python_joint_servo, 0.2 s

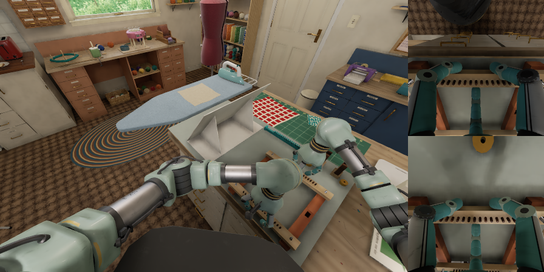R joints 45 39 -34 81 102 -130 -127, 537 -357 952, 0 5 -100, -97 -25 -1, 54, tips 0 -35 147, 30 17 146, -31 18 146. L joints 57 -12 -80 90 105 -133 39, 345 -162 954, 0 1 -100, 25 97 1, 55, tips 0 35 146, 31 -18 147, -30 -18 147. Torso joints 503. Base. Head 7 44. Camera 108 6 1541, 71 8 -70, 11 -99 0
right.servo_j([0.792, 0.683, -0.589, 1.407, 1.778, -2.277, -2.219])
right.gripper.move(0.054)
right.move_thumb(0.000, -0.035, 0.147)
right.move_index(0.030, 0.017, 0.146)
right.move_middle(-0.031, 0.018, 0.146)
left.servo_j([0.986, -0.204, -1.400, 1.576, 1.827, -2.318, 0.678])
left.gripper.move(0.055)
left.move_thumb(0.000, 0.035, 0.146)
left.move_index(0.031, -0.018, 0.147)
left.move_middle(-0.030, -0.018, 0.147)
torso.move(0.503)
base.move(0.000, 0.000, 0.000)
head.move(0.114, 0.775)

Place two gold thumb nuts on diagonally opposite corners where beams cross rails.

right.servo_j([0.864, 0.709, -0.624, 1.398, 1.855, -2.328, -2.136])
right.move_thumb(0.000, -0.034, 0.146)
right.move_index(0.030, 0.017, 0.147)
right.move_middle(-0.031, 0.018, 0.147)
left.servo_j([1.069, -0.188, -1.391, 1.607, 1.929, -2.332, 0.731])
left.move_thumb(0.000, 0.035, 0.147)
